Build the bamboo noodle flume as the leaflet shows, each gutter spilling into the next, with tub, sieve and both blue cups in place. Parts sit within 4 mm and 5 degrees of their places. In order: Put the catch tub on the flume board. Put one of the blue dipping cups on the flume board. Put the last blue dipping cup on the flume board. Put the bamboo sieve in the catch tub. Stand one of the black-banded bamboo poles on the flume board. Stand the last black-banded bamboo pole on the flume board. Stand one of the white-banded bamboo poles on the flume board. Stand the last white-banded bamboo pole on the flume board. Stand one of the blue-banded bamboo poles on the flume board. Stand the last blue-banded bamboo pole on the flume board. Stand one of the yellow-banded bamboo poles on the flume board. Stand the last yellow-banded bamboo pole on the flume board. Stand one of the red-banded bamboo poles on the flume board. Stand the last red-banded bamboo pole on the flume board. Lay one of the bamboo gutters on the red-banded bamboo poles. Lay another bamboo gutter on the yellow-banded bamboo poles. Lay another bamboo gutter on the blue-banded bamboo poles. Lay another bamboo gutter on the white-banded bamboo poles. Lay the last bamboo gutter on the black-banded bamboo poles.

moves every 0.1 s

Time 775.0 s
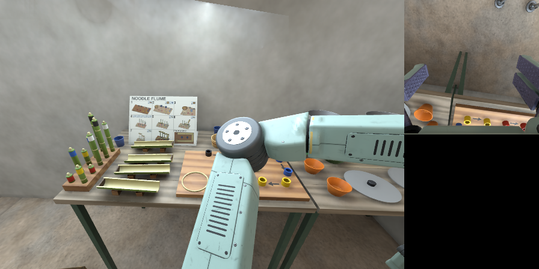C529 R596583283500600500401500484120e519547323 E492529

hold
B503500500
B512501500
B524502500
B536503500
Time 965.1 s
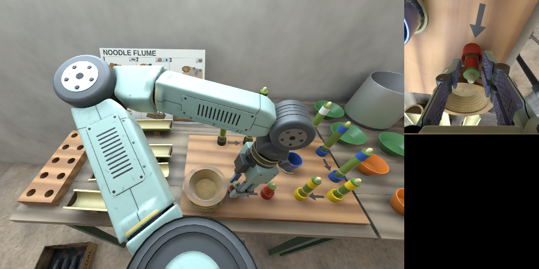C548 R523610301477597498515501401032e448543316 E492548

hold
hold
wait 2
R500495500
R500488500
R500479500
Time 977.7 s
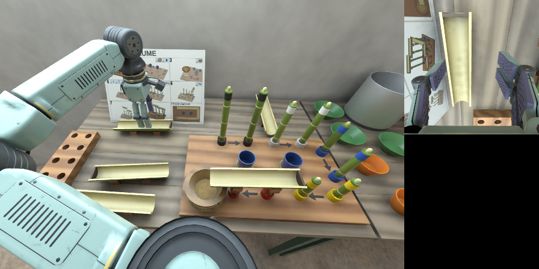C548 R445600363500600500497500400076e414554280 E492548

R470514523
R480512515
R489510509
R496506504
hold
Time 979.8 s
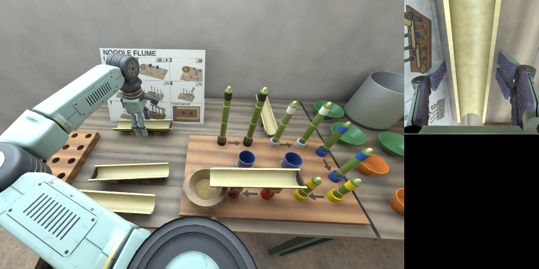C548 R438618369500600501497501400075e413564282 E492548

R500500500500500500460
R500500500500500500460
R500500500500500500460
R500500500500500500460
R500500500500500500490
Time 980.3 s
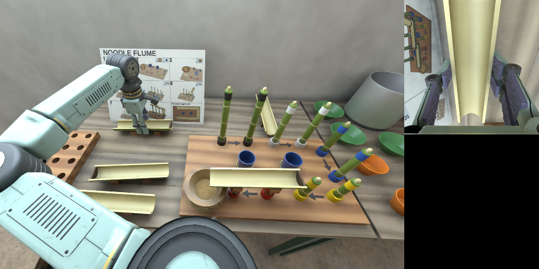C548 R438618369500600501497501400052e413564282 E492548

R500500500500500500490
R500500500500500500490
hold
hold
hold
R500495500
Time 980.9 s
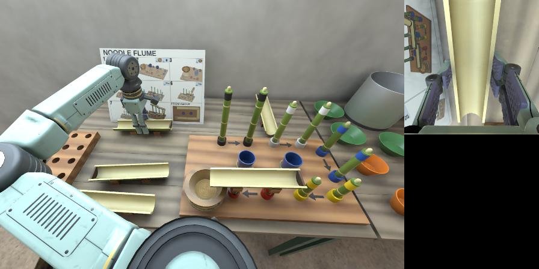C548 R438617369500600501497501400052e413564282 E492548

R501489499
R506483496
R514480490
R525478482
R534479475
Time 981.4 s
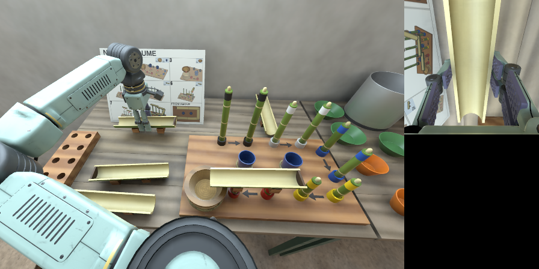C548 R443609365499600501497501400052e413559280 E492548

R540479470
R544481468
R545482468
R547483468
R547482467
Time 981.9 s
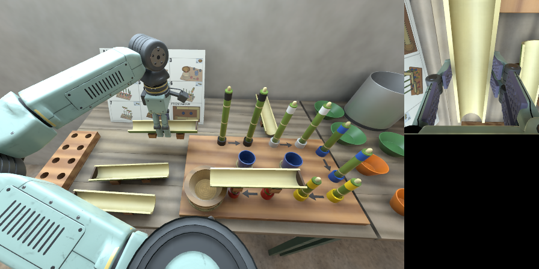C548 R468599348499600501497501400052e414552276 E492548

R547482467
R547482469
R548482471
R549482472
R550483474
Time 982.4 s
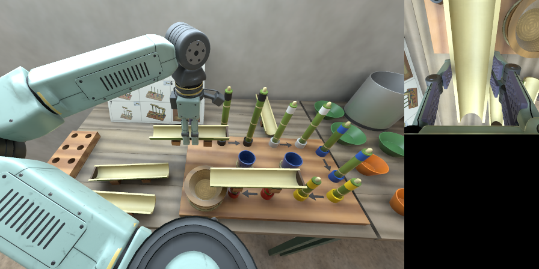C548 R489591334499600501497501400052e419542280 E492548

R553484476e520487528
R553485478e523493535
R554487479e527497541
R555487479e533495542
R554489479e537496542
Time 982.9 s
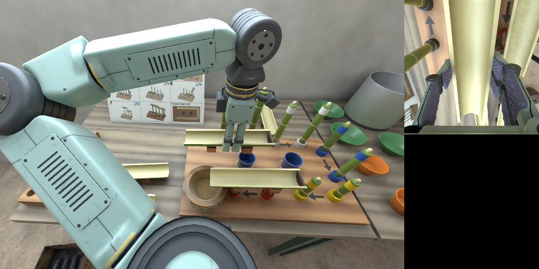C548 R519583322499600501497501400052e432537298 E492548

R554489480e542497542
R555490480e548501543
R555491481e551497537
R554492480e555498533
R554492480e557496527
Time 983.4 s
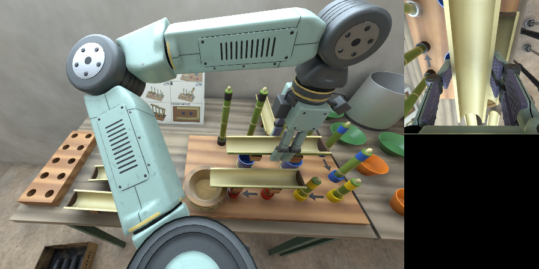C548 R547578312499600500497500400052e457535318 E492548

R555494480e561502526
R554496481e560498518
R554499481e561501515
R553501481e560504511
R547505483e552504506
